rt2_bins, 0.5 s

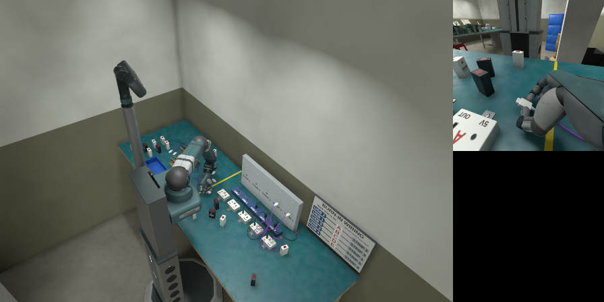R 352 221 16, 2 -65 -76, -100 -4 1, 6, tips 18 29 107, 19 56 108, 6 44 67. Base. Camera -353 -1048 1617, 42 64 -65, 84 -55 1

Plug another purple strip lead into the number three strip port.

0 120 122 114 112 126 121 247 128 128 128 128 128 128 128 128 128 128 128 128
